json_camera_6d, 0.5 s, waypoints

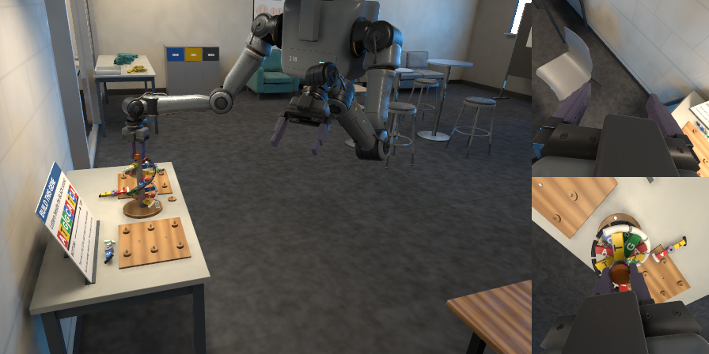R -539 -89 1662, -4 92 40, -98 -12 18, 30. L 70 -78 947, -37 86 -36, -89 -21 41, 94. Base. Camera 854, 4 -91 -40
{"right": {"position": [-0.539, -0.089, 1.662], "rotation": [-0.208, 0.383, -0.900, -0.977, -0.117, 0.176], "gripper": 0.030}, "left": {"position": [0.070, -0.078, 0.947], "rotation": [-0.272, -0.468, -0.841, -0.889, -0.212, 0.406], "gripper": 0.094}, "base": [0.000, 0.000, 0.000]}

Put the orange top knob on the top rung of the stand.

{"right": {"position": [-0.540, -0.089, 1.661], "rotation": [-0.593, 0.299, -0.748, -0.804, -0.266, 0.531], "gripper": 0.025}, "left": {"position": [0.069, -0.078, 0.947], "rotation": [-0.272, -0.468, -0.841, -0.889, -0.213, 0.406], "gripper": 0.094}, "base": [0.000, 0.000, 0.000]}
